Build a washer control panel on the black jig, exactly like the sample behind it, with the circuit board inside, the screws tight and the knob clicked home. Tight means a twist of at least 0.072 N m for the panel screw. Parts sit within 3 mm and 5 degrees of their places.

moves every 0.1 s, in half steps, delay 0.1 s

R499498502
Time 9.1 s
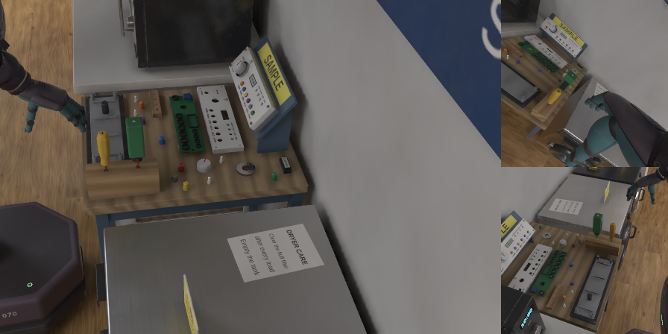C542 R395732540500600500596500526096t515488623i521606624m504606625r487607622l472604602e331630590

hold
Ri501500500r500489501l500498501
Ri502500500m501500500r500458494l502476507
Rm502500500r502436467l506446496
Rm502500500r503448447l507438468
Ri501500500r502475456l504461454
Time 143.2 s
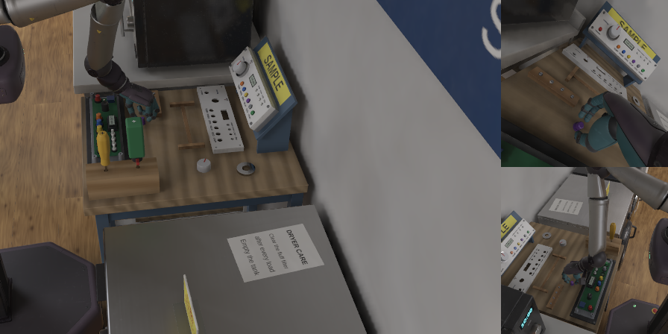C542 R428801644500600500598500520024t515527625i524566625m507567625r490540566l479539559e422671599

hold
Rt500506500i500496500m500495500
hold
Rt500506500i500496500m500495500
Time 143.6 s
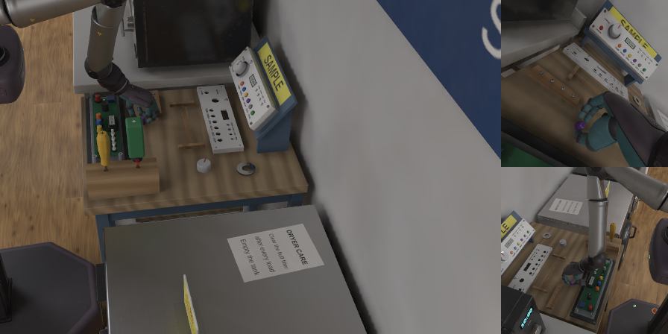C542 R428802644500600500598500520020t515529625i524565625m507564625r490540566l479539559e422672600

Rt500506500i500496500m500495500
Rt500505500i500496500m500495500
Rt500505500i500496500m500495500
Rt500501499i499495500m500499499
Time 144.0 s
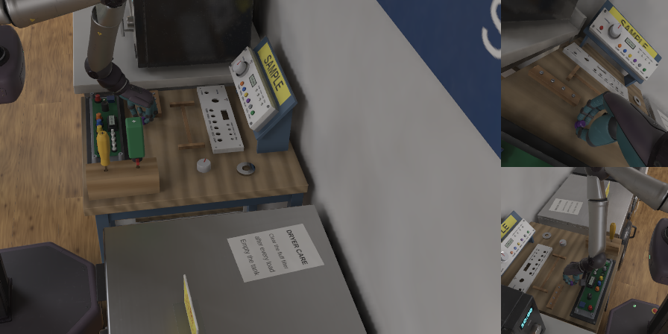C542 R428802644500600500598500520009t515535625i524560625m507559626r490540566l479539559e422672600

Rt500504499i499500500m500498499
Rt500506498i499499500m499497499r500500498l500500498
Ri500500499r500500497
Ri500498499l500500497
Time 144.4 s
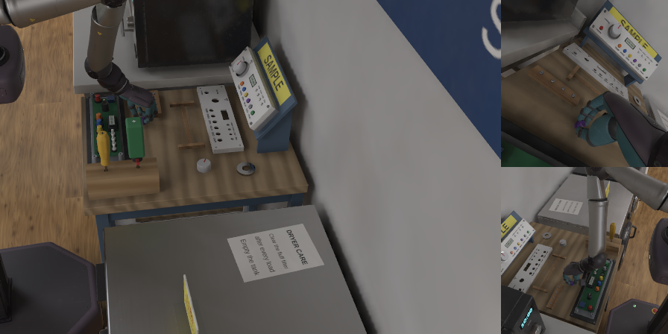C542 R428802644500600500598500520008t515536625i524560626m506558626r490540565l479539559e422672600

Rr500500497
hold
Rr500501498l500501498
hold
R499490497501502498500
R498476496501504498500
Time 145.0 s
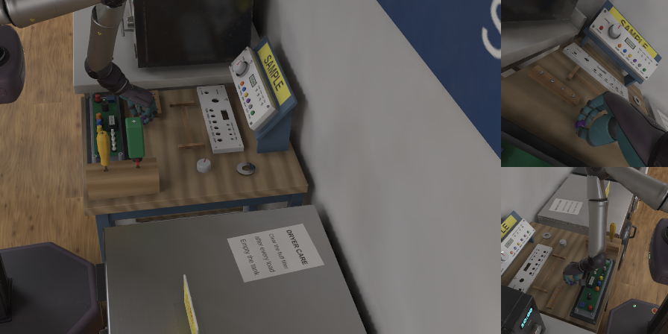C542 R428802644500600500598500520007t515537625i524560625m506558626r490541561l478540555e422672600

R486460484500510500500
R467446466500520500500
R446440443500528500500
R430442424500536500500e488462469
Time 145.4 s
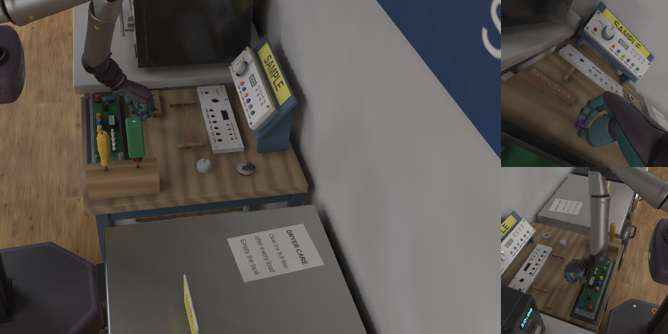C542 R426796642500600500599500515007t515537624i524560625m506558626r490541561l478540555e421667599

R418450412500540500500e493476465
R413460406499542502500e498494466
R414480407499540502500
R422502417499538502500
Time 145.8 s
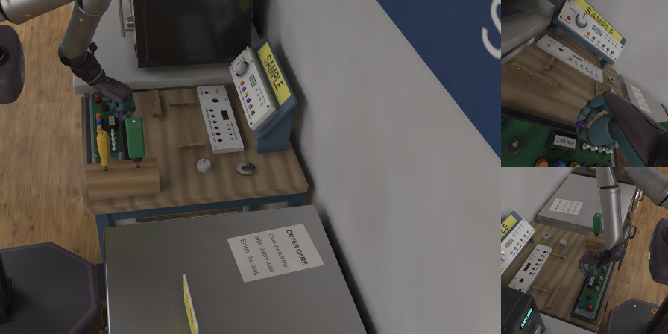C542 R413787628500600500600500492007t515537624i524560625m506558626r490541561l478540555e419662593

R438526433500532500500
R458540458500526500500
R477540476498518499500
R489526491
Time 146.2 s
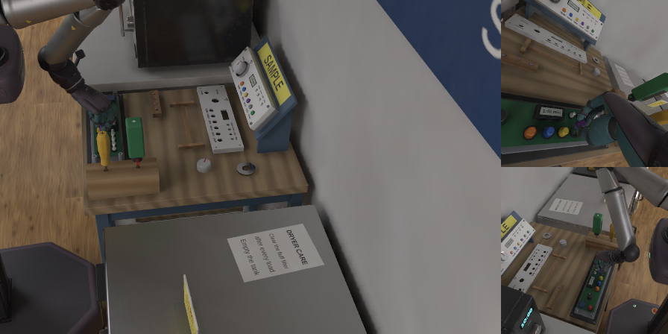C542 R402790616500600501596500473007t515537624i524560625m506558626r490541561l478540555e422671591

hold
hold
hold
R497498501493500496500
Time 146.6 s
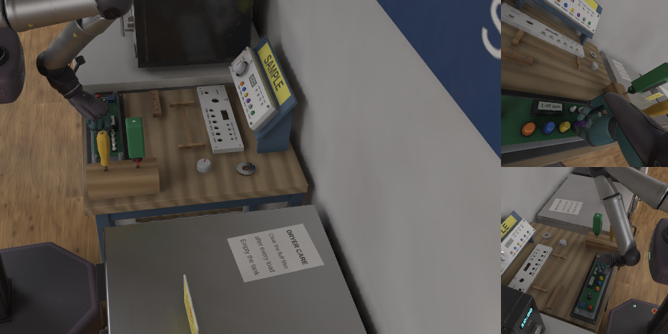C542 R401793615500600500595500468007t515537624i524560625m506558626r490541561l478540555e424676592

R494500501489500491500
R493500503489500491500
R496502500
R498504499
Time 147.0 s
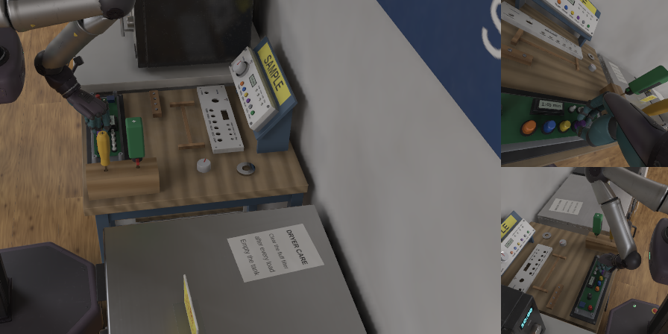C542 R400793615504600495595494469007t515537624i524560625m506558626r490541561l478540555e424679597

R499508497
R498510499
R498510499
R498508499
